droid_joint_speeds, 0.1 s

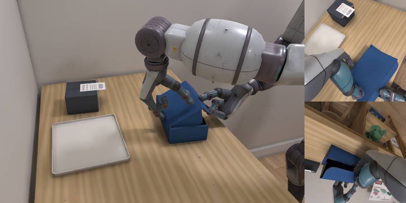R joints 8 24 -33 116 -28 -39 -113, 617 -106 888, 96 -2 28, 27 31 -91, 0, tips 14 48 152, 29 62 153, 9 56 78. L joints 69 1 -51 55 50 -97 12, 720 -96 889, -62 20 -76, -64 44 64, 61, tips 22 -2 153, 22 -112 155, 8 -54 93. Torso joints 542. Base. Camera 1017 542 1321, -29 -81 -50, -94 33 1

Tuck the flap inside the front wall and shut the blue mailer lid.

[0.41, 0.13, -0.20, 0.28, 1.19, -1.20, -0.35, 1.00, -0.010, -0.042, 0.010, 0.017, 0.020, 0.010, 0.000, 0.000, 0.000, 0.00, 0.00, 0.00, 0.00, 0.00, 0.00, 0.00, 0.63, 0.000, 0.000, 0.000, 0.000, 0.000, 0.000, 0.000, 0.000, 0.000, 0.000, 0.000, 0.000, 0.00]
